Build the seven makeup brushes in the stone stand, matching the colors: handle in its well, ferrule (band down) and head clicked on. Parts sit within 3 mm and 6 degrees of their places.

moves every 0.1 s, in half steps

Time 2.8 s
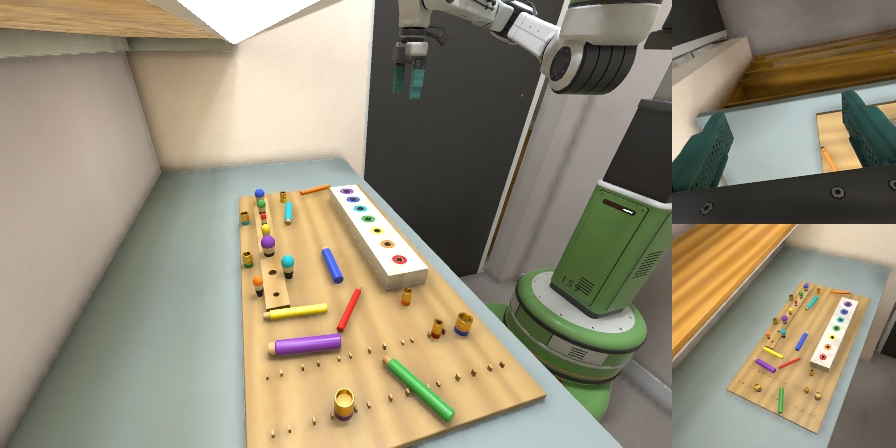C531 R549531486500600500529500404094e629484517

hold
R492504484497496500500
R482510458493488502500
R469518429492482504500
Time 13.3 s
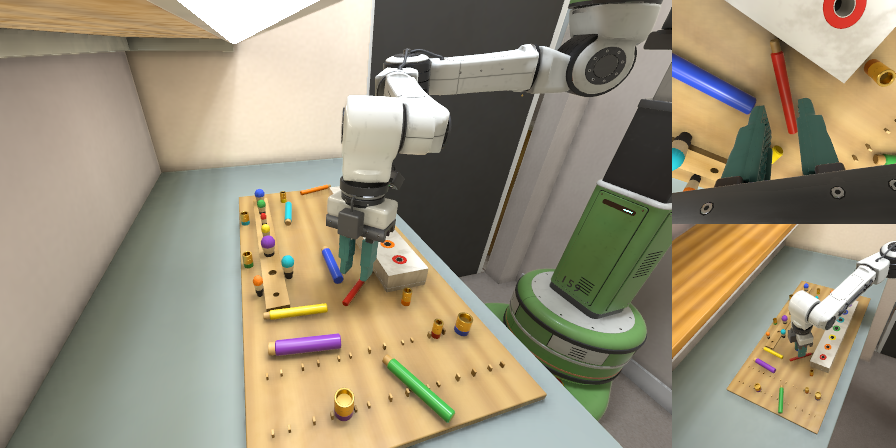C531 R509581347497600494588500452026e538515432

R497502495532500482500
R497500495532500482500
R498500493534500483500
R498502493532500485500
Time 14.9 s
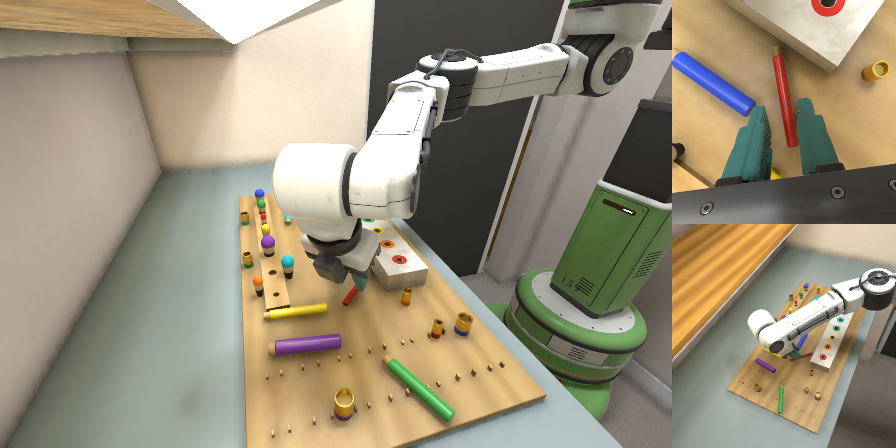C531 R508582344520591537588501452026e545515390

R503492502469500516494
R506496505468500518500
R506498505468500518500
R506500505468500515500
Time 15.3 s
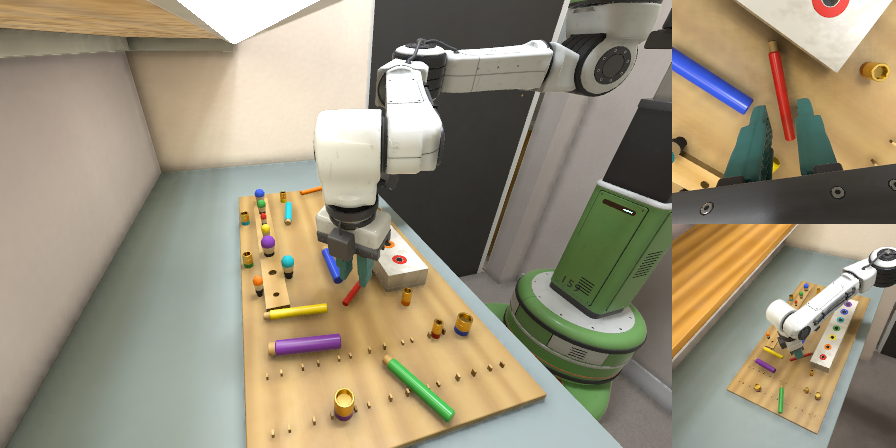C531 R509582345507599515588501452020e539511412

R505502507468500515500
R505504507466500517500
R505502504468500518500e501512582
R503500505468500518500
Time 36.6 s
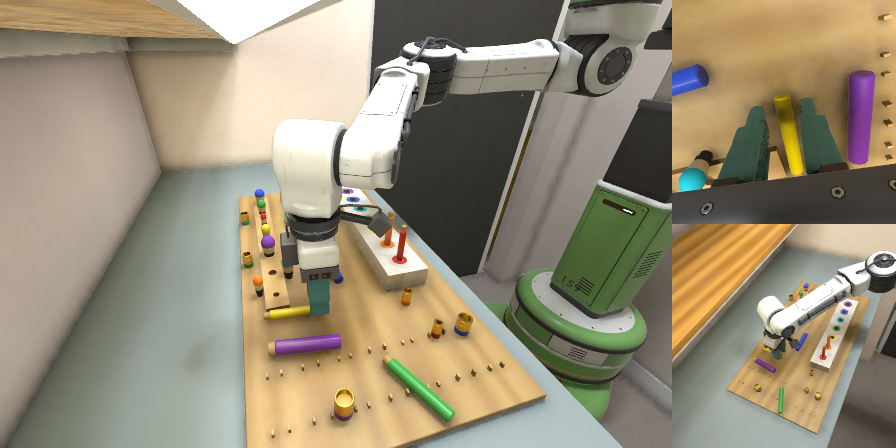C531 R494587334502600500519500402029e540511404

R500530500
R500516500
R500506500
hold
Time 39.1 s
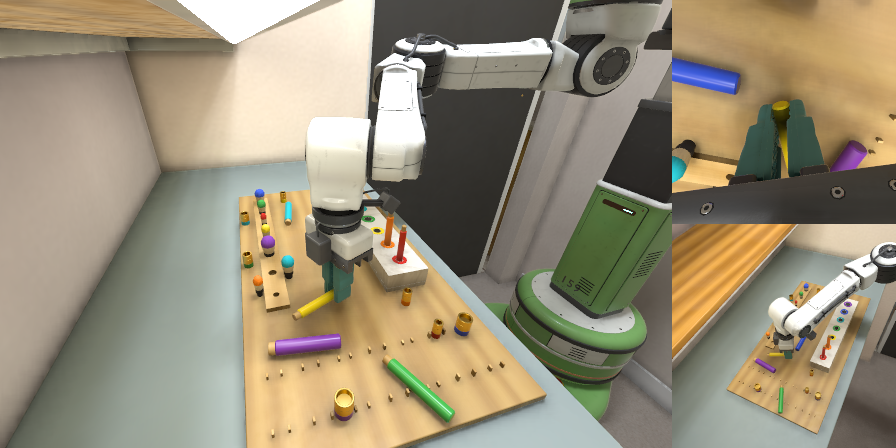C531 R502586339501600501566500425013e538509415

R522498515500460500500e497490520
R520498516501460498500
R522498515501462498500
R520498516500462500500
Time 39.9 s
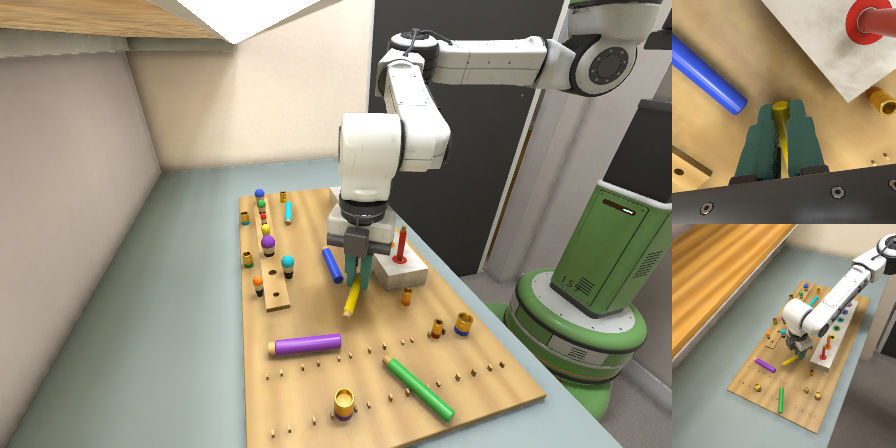C531 R511586346500600502597500476013e537506424

R513506510501476498500
R509508507500484500500
R505506504500492500500
R502502501500496500500
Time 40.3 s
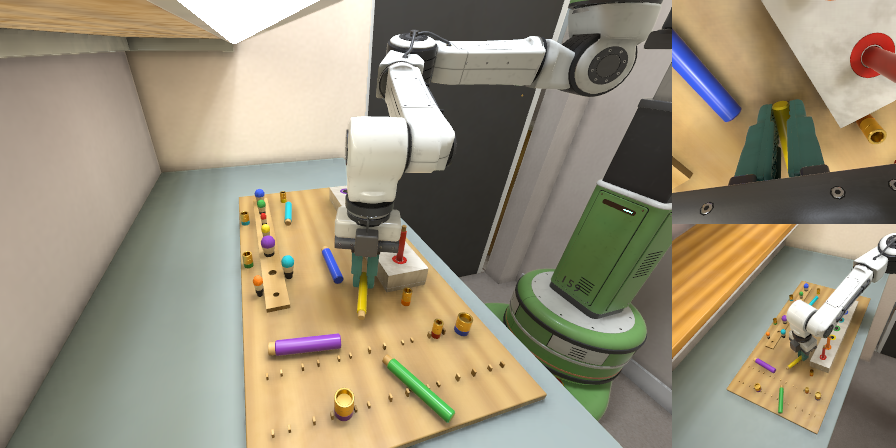C531 R513587348500600502599500489013e537507426

hold
hold
R501506498
R501512498
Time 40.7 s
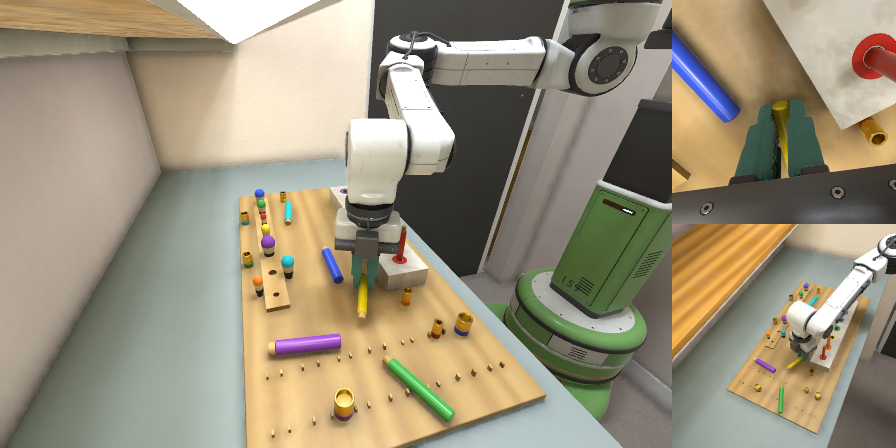C531 R513588347500600502600500490013e537507426

R500514500
R500512500500500500510
hold
hold
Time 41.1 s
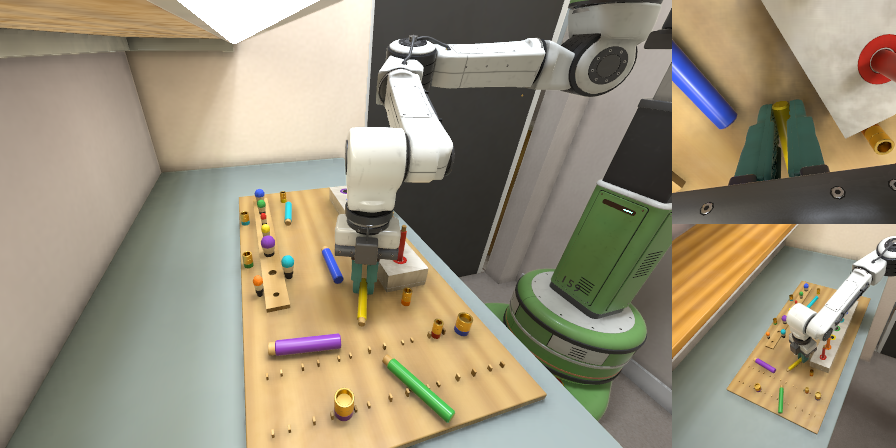C531 R513590347500600502600500490013e537509425

hold
hold
hold
hold
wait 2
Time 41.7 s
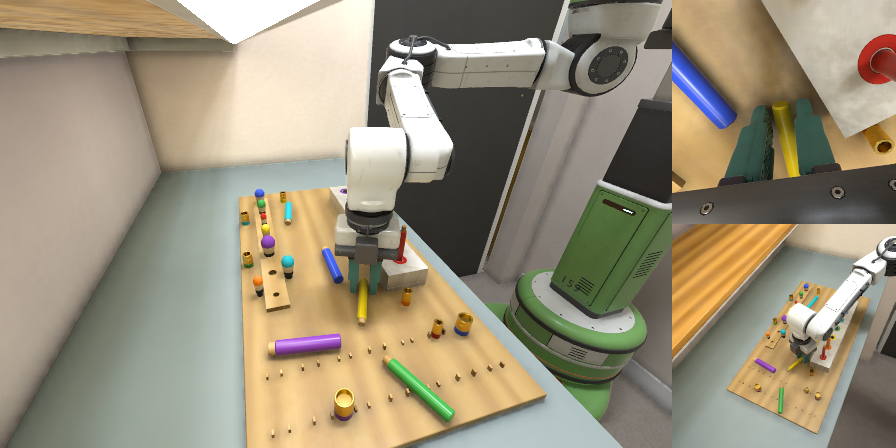C531 R513590347500600502600500490023e537509425

hold
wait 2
R499492494508500499500
R499484489518500499500
R498480480527500498500
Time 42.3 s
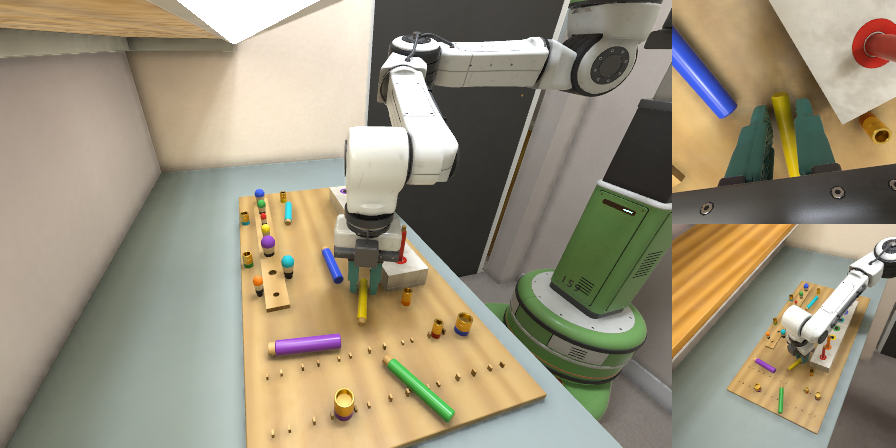C531 R513588346501599511599500490023e537508420

R496482476534500496506
R497484472537500496500
R498484473535500497500
R499486476532500498500e534504389
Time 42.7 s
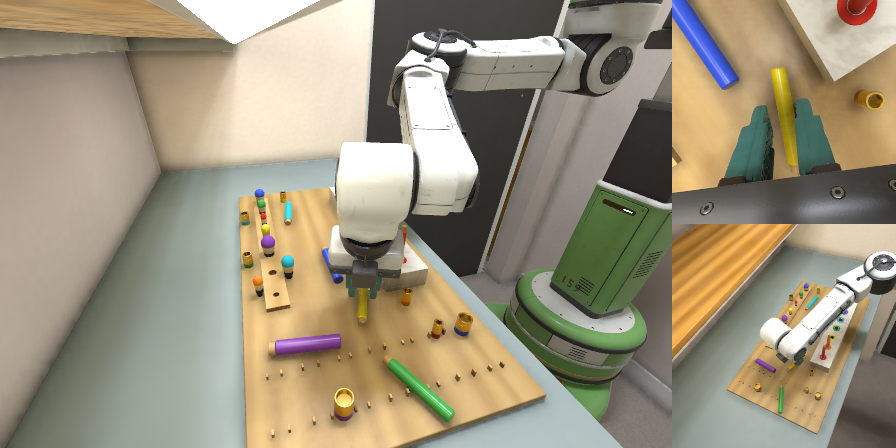C531 R512585340504593535599500490027e542508399

R499486476530500498500
R499488479524500499500
R501494486517500498500
R499498494
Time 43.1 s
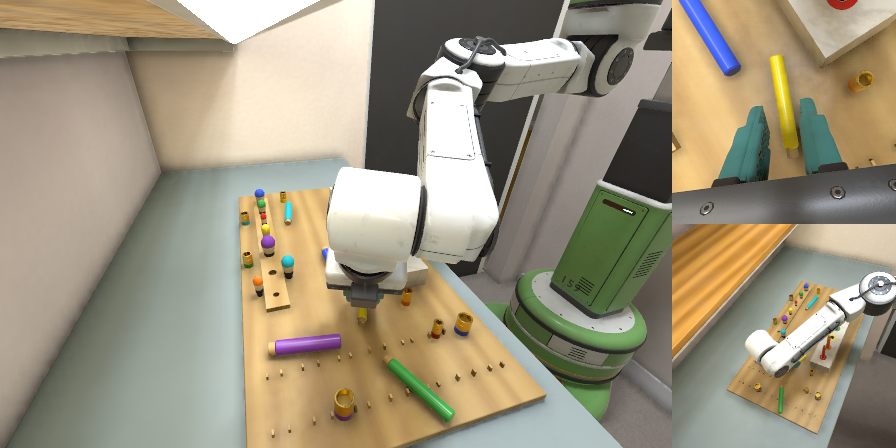C531 R512583336505587549599500490029e550510381

hold
R499498502502500501500
hold
R501500498
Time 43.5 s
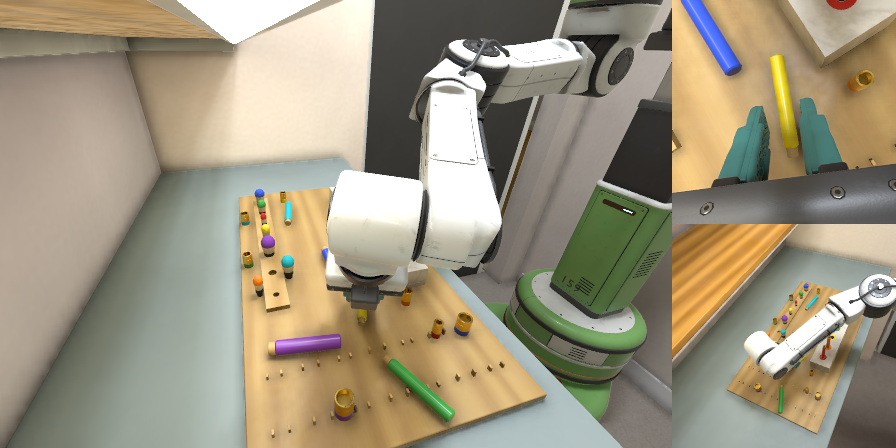C531 R512583336505586550599500490029e550511379

hold
R500502500
R500516500
R502528501
R502526501
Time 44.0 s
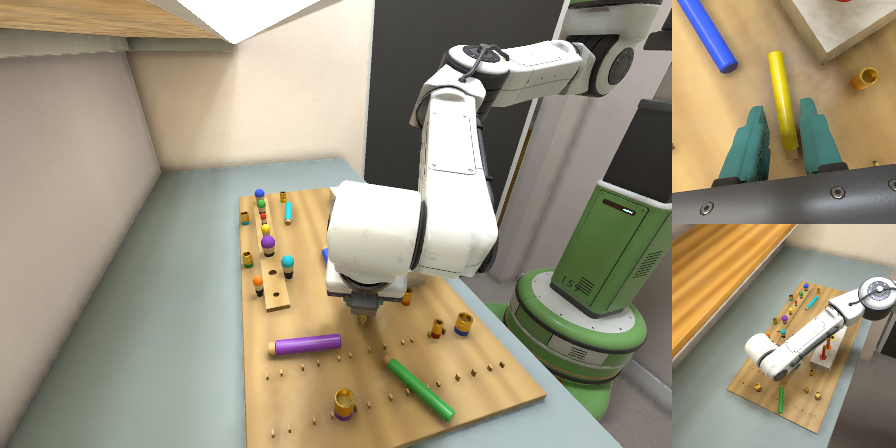C531 R512587336505586550599500490029e551513379

R500516500
hold
R500502500
hold
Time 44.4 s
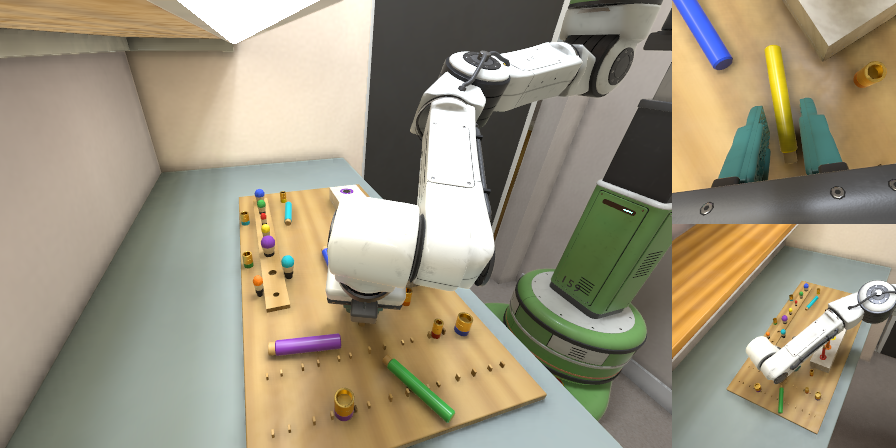C531 R512589336505586550599500490029e551515378

R500498500500500500471
hold
hold
hold
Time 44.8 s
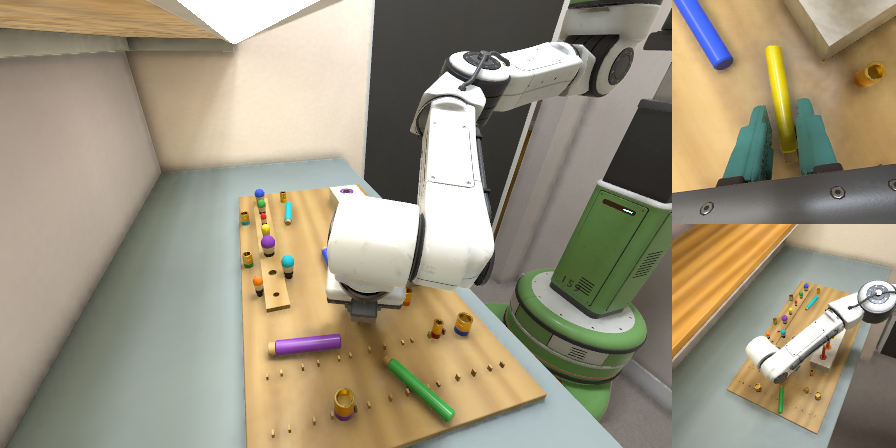C531 R512589336505586550599500490020e551515378

hold
hold
hold
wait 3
R501484508492496494500
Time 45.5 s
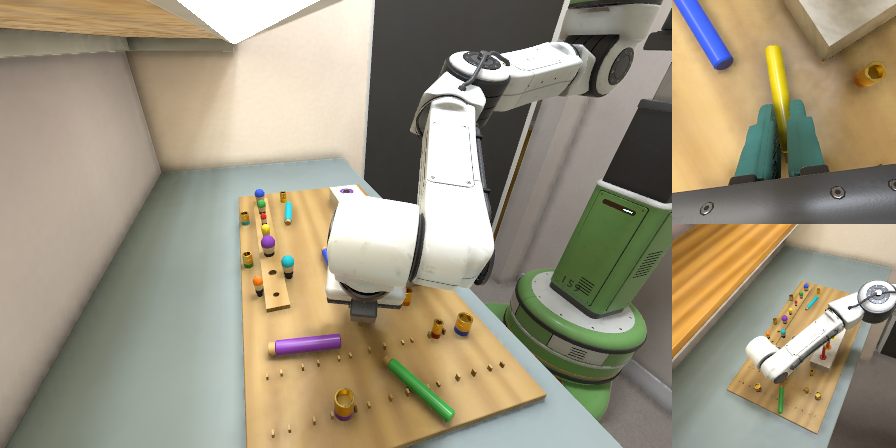C531 R512589336505586550599500490013e551515378

R502468517484494488500
R500456528478490483500e458454579
R502458532475488480500
R501458537472488478500
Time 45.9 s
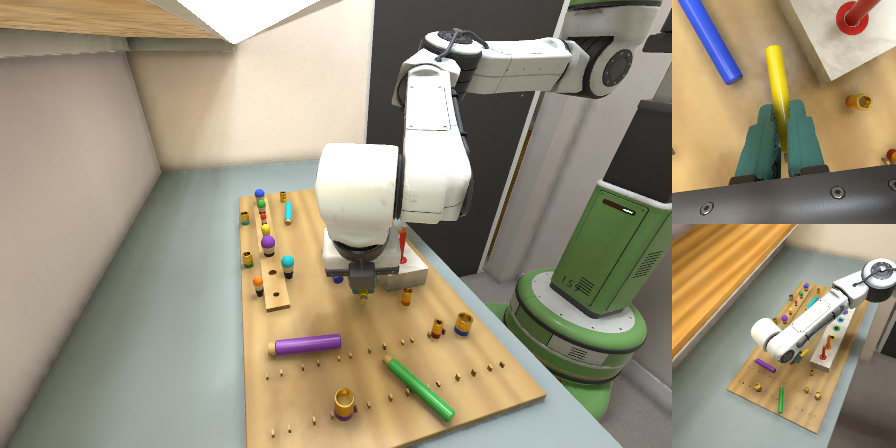C531 R512581341512592538599488498013e544507393

R503460538471488479500
R503462538471486479500
R504466537471486479500
R504468537469486481500e488490585
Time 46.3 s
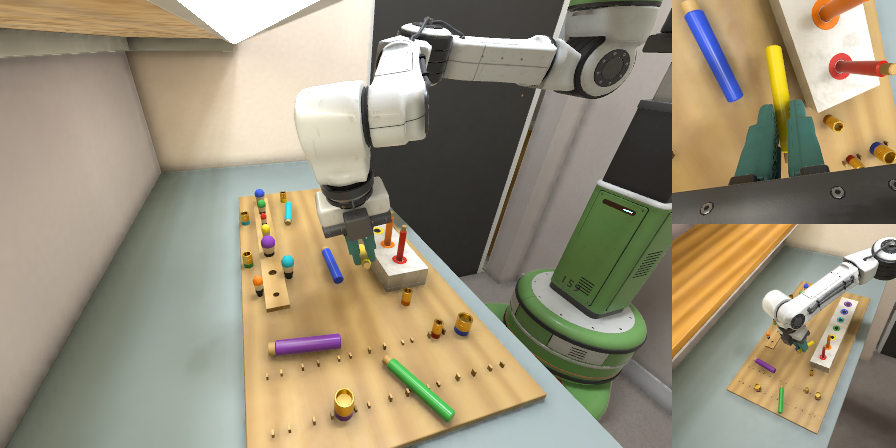C531 R512573349523595519596474512013e538503413

R504472537468486482500
R504474537468486482500
R507480536468486482500
R507478536468488485500
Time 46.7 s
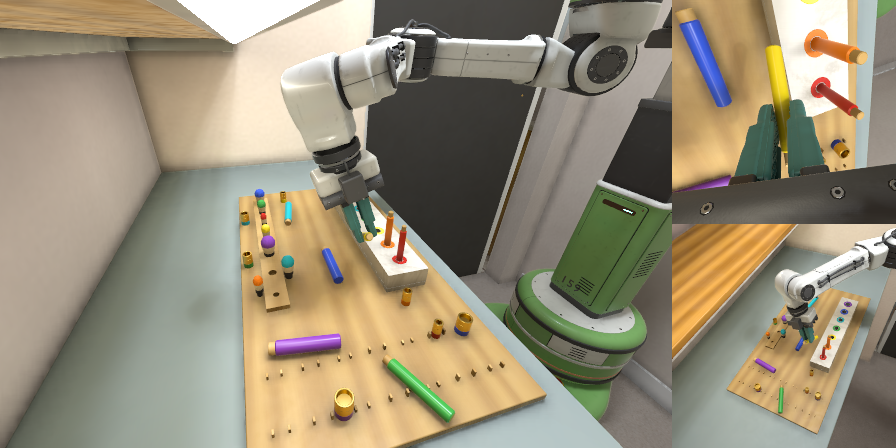C531 R513568357534594500590467528013e537504430

R508480535467488487500
R508484532467486487500e508520567
R509488533467486487500
R509490533466488488500
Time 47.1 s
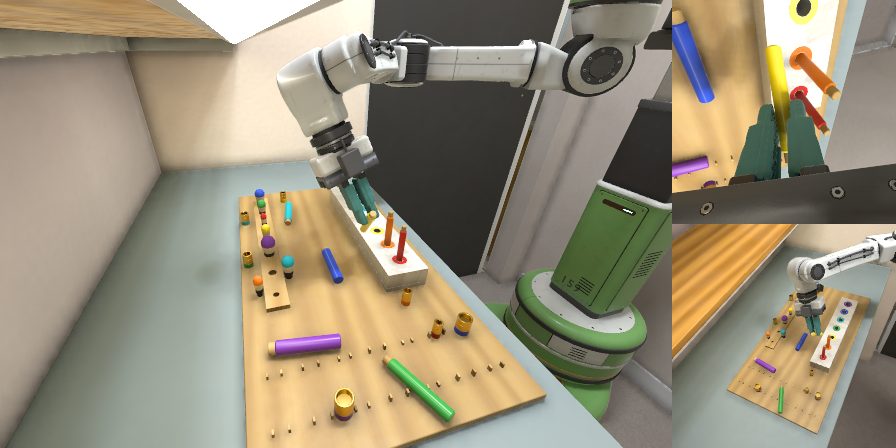C531 R515565364544588482583468545013e539509444

R511490532465488490500
R512494530465488490500
R512496530465488490500e520540549
R511498532465490490500
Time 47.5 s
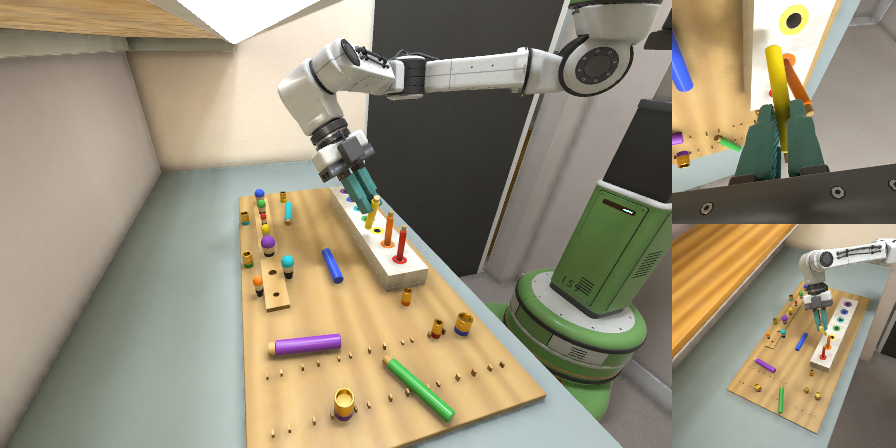C531 R517563370552577464577475559013e543518456

R512498530463490491500
R514500531465492493500
R512500530465492493500
R512502527467492494500
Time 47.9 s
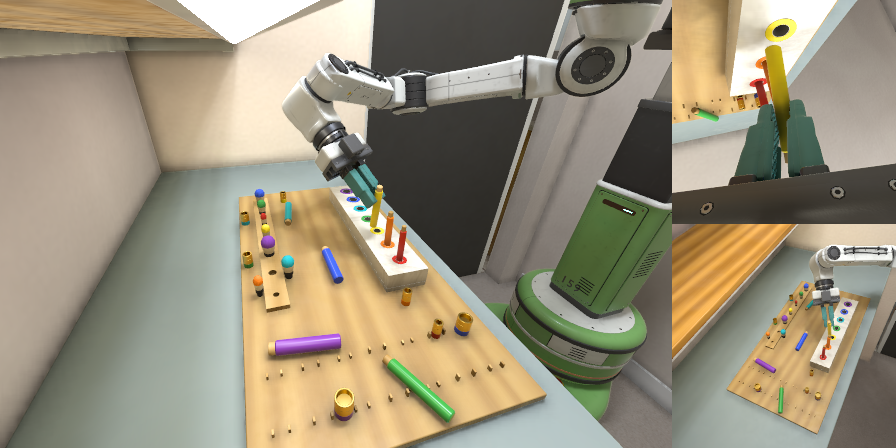C531 R520563377559563449572488569013e548528465

R510504523470494496500e523538523
R508506519477496497500
R506508512484496498500
R503506505491498498500
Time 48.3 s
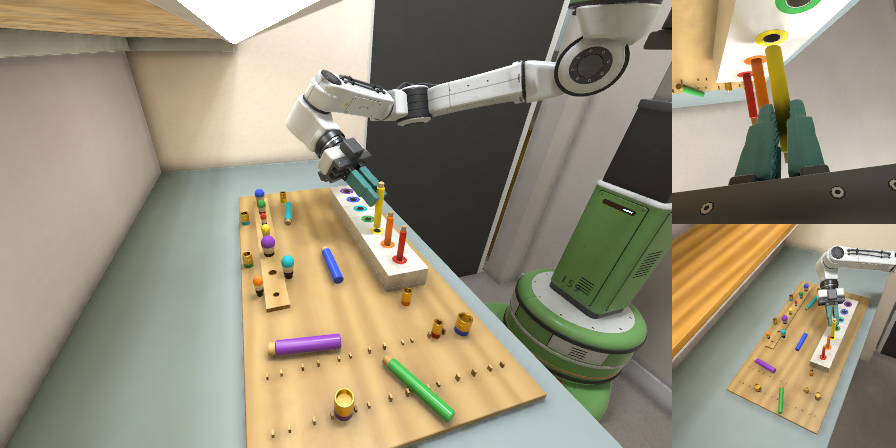C531 R521565381563551441569499573013e552536468

hold
hold
hold
R500506500
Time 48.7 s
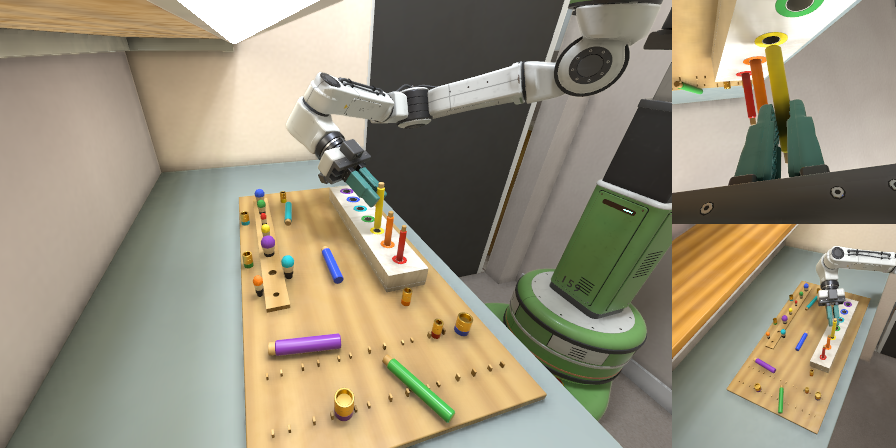C531 R521565381563550441569500573013e552536468

R500510500
R501514498
R501516498502500501500
R500524500
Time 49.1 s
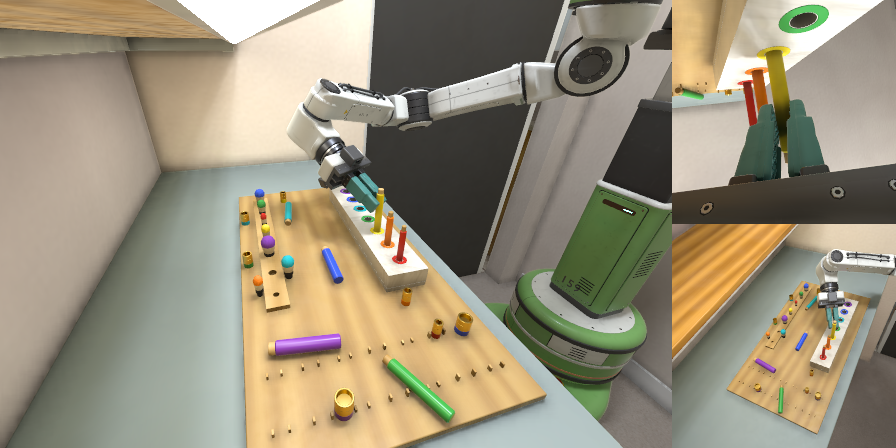C531 R522568381563551441569500573013e553538468

R500528500
R500528500
R502522501e501506498
R502512501
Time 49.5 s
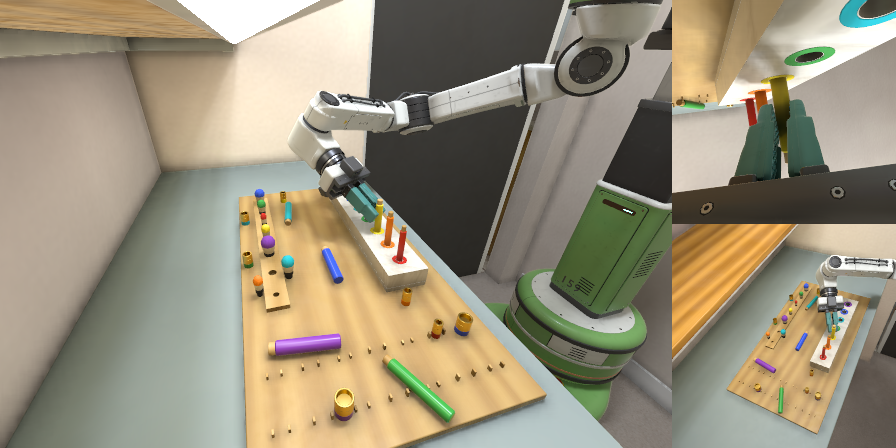C531 R522574381563551441569500573013e553540467

hold
hold
R500502500500500500510
hold
hold
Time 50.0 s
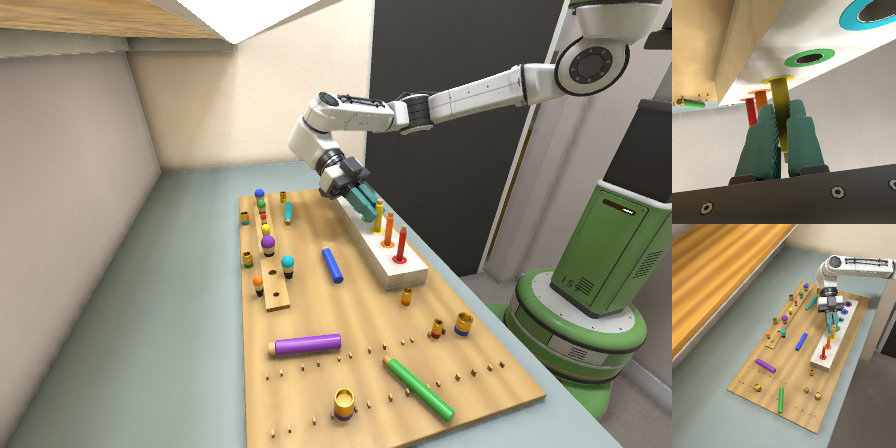C531 R522574381563550441569500573013e553540467

hold
hold
hold
R500498500
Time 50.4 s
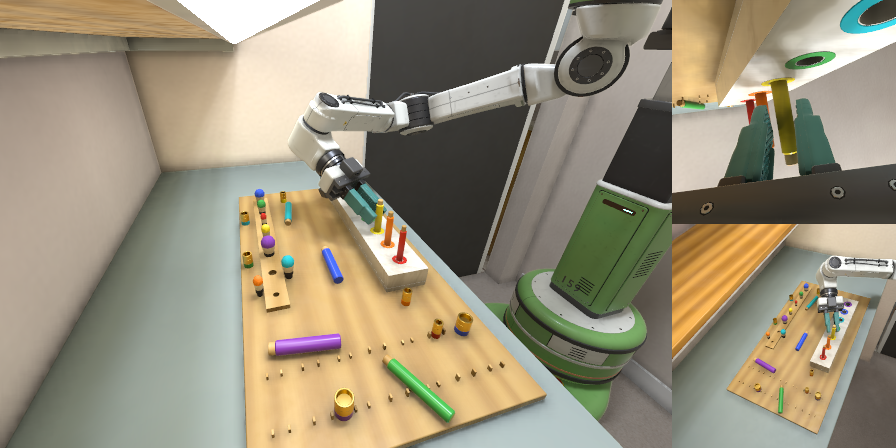C531 R522574381563551441569500573023e553541467

hold
hold
hold
hold
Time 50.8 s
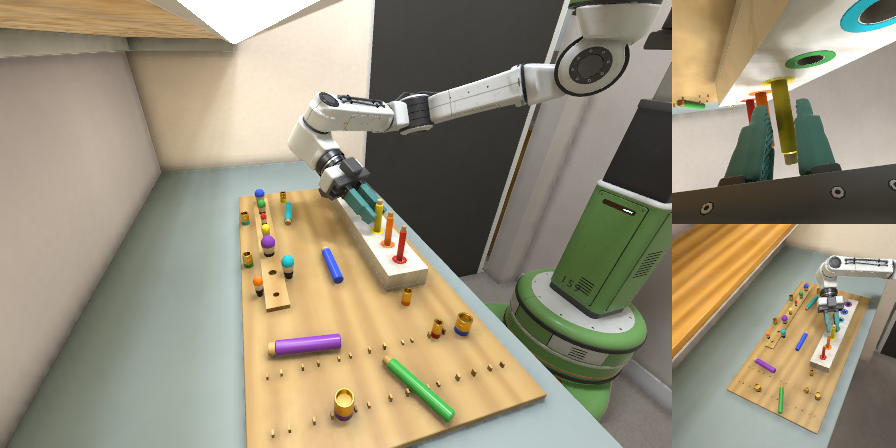C531 R522574381563551441569500573023e553540467

hold
hold
R483486512503500502500
R462470519506500505500
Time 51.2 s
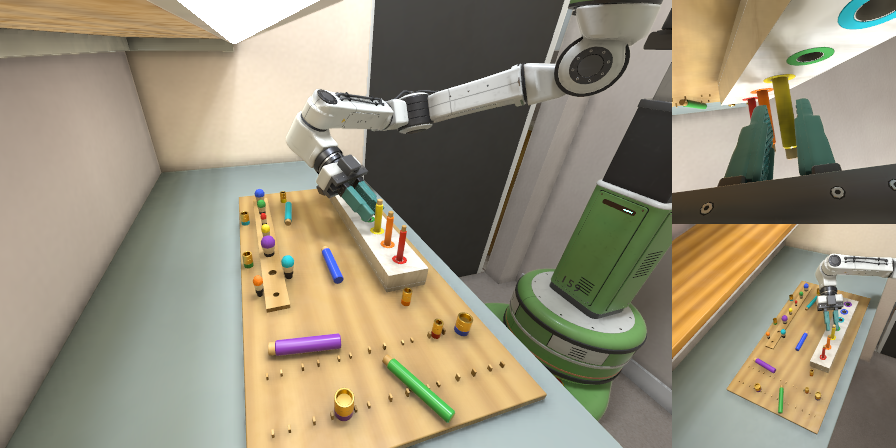C531 R519572383562552442569499573023e553540467

R448458497510502510500
R445458464513504513508e461444456
R458468431513502513500e461450440
R477482410511502512500e467466435
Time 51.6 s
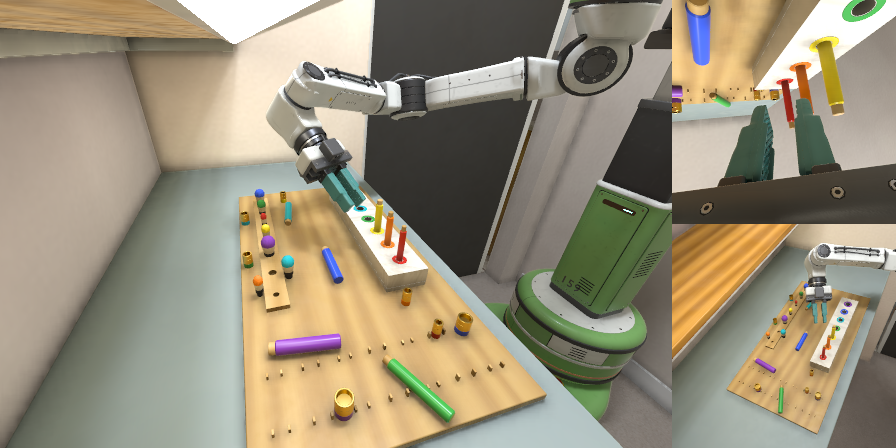C531 R509565373557562446570499572023e546529458

R494496398511504512500e471474436
R500502398511504512500
R507508398511504512500
R511514399511504512500
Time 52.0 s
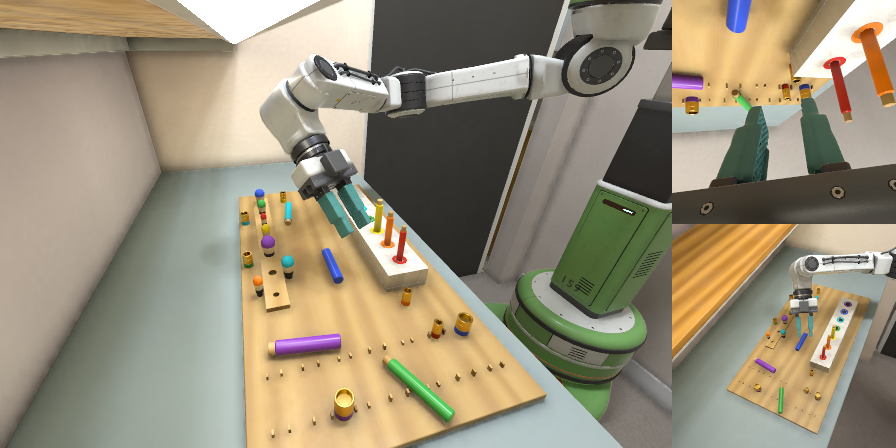C531 R509565354551570449571499570031e541525444

R517518401510504510500e487488433
R520522404510504510500e490488433
R524528406511504512500e492490430
R529530406511502512500e498496429
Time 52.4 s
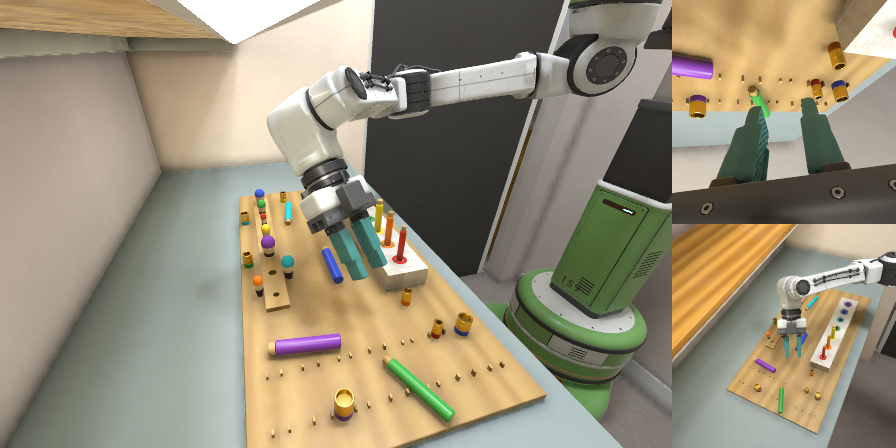C531 R514571331543578455573499568031e539523430

R531532410511502512500e500498426
R531536412511504512500e505500427
R528536417510504510500e509500431
R525534427508504509500e510500433
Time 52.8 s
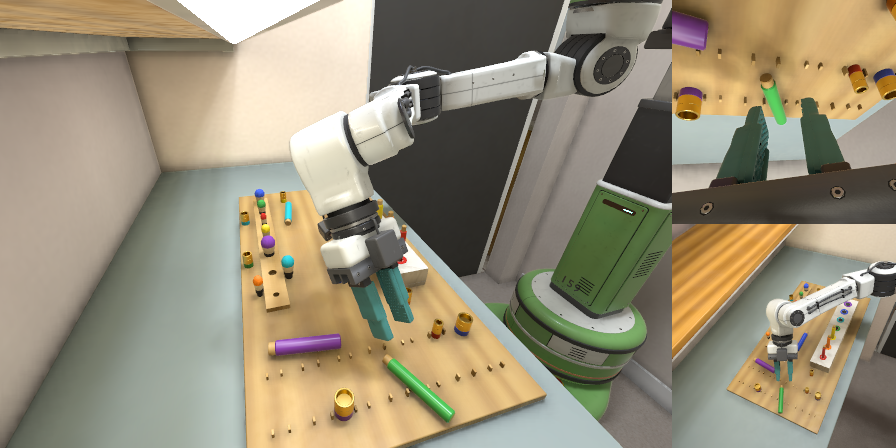C531 R520577315537584460574499567031e540523413

R518530448507502508500
R511526467503502505500
R505516484
R501506496500500503500
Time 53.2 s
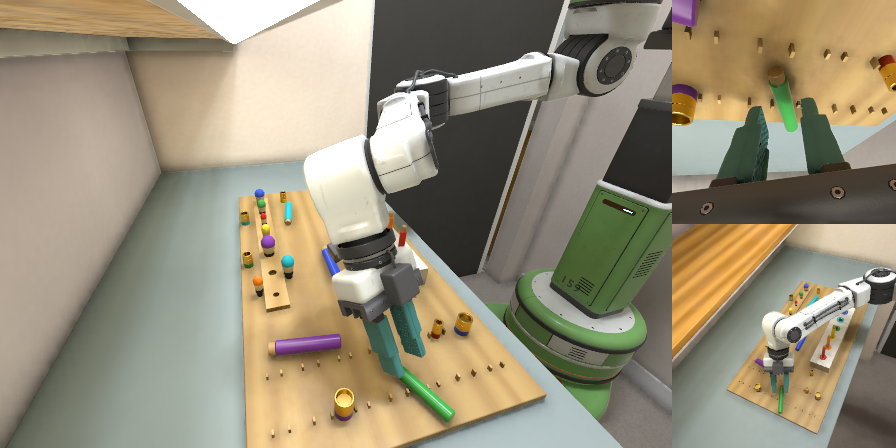C531 R522583307533586462575500566031e541524406

hold
R502498501500500500500
R502502501
R502516501
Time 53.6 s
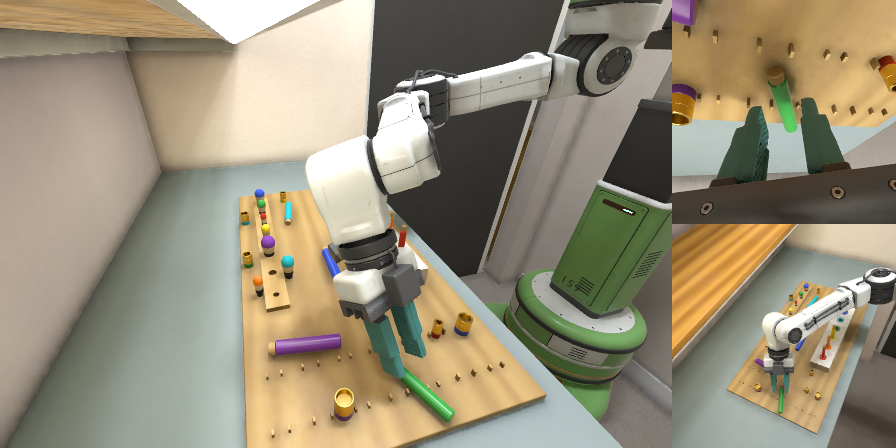C531 R523583307533587463575500566031e541524406

R500530500
R500528500
R500518500
hold
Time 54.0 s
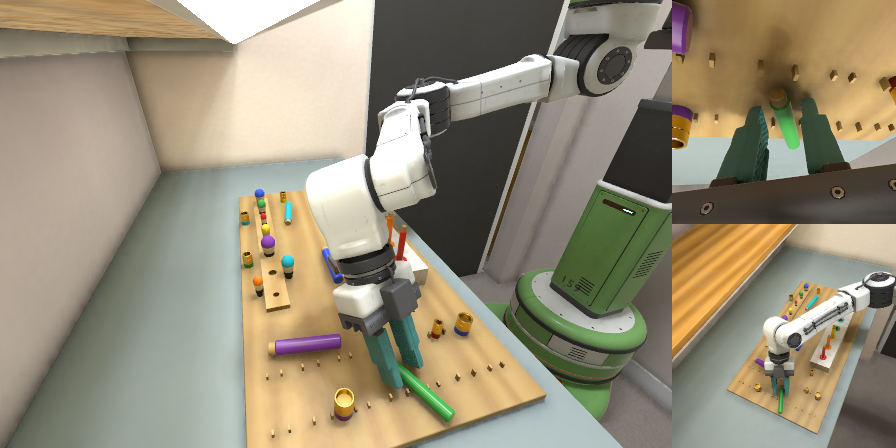C531 R523589307533587463575500566031e542527405

hold
hold
R502498501500500500469
hold
R500500500
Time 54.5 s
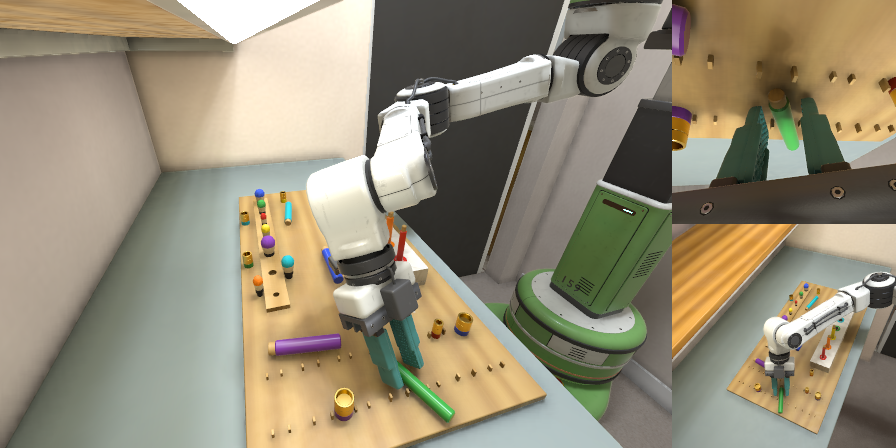C531 R523589307533587463575500566031e542527405

hold
hold
hold
hold
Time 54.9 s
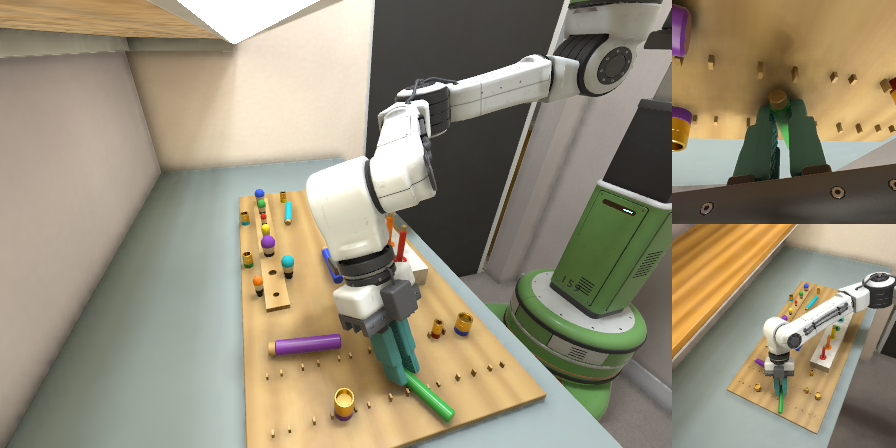C531 R523589307533587463575500566014e542527405

hold
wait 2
R499482507502508494500
R497466513506516489500e491478511
R494460523510524485500
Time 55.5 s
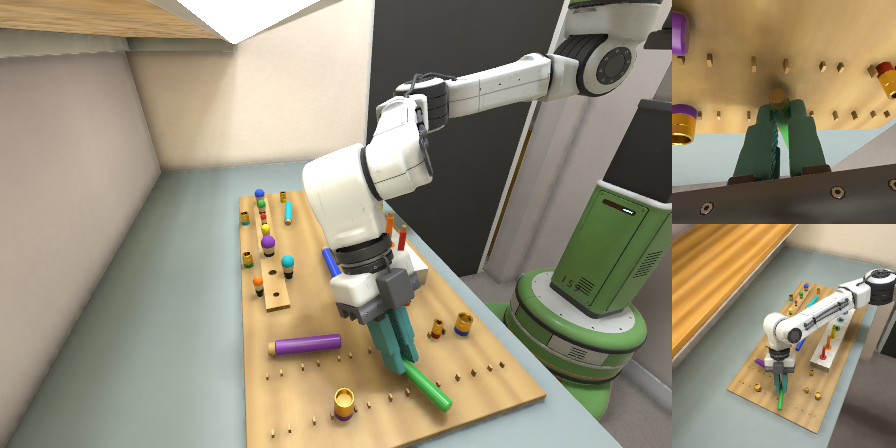C531 R522584309535586462580494560014e541525406

R495464532512528479500
R492466539512530476500
R493470541513530477500
R493474541513530477500
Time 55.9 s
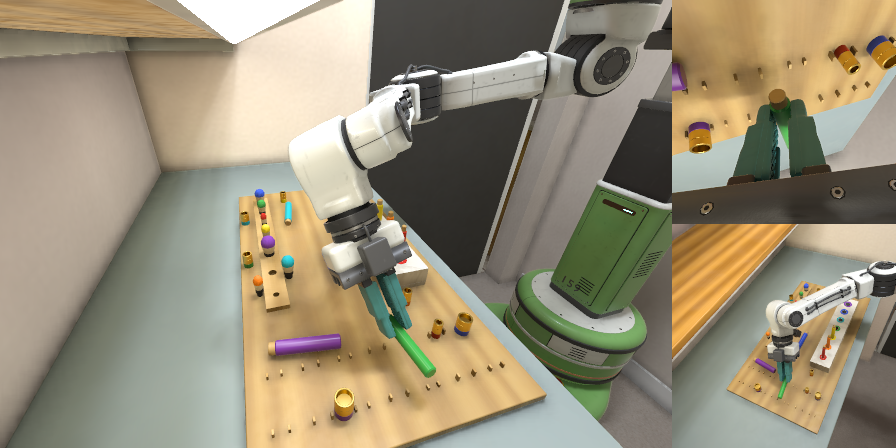C531 R521578317540583462589476539014e540522413

R495476542513530477500e493484535
R492478542515530478500
R491478544516530477500
R492480545516528477500
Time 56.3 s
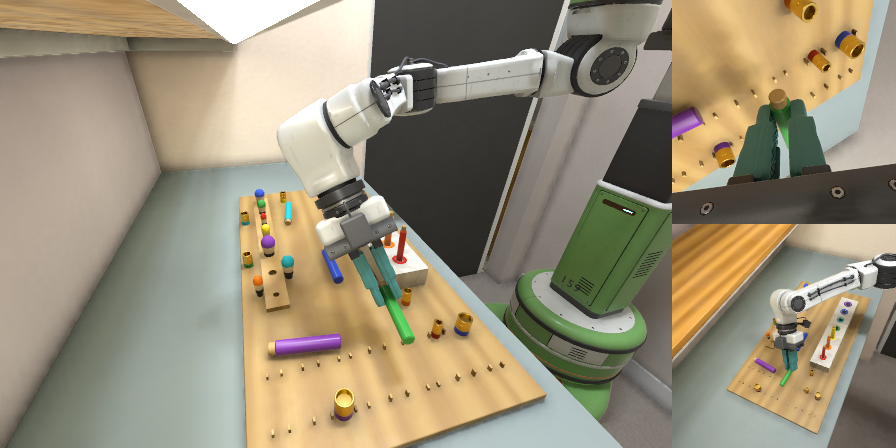C531 R519573326545580461589458516014e538519420

R492482545516528477500
R494482543516528477500
R494482543516528477500e498484529
R494482546517528478500
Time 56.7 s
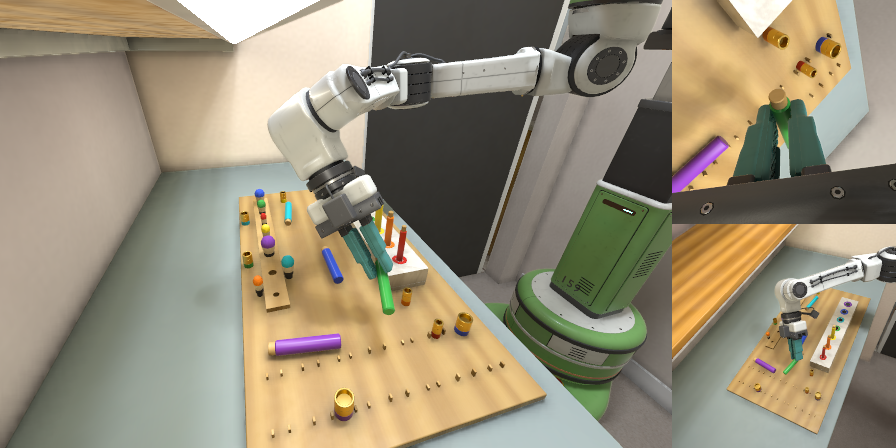C531 R517570335550577461582443492014e538517427

R494484546519528477500
R495484545519528477500
R494484543519528477500
R496484543519526477500
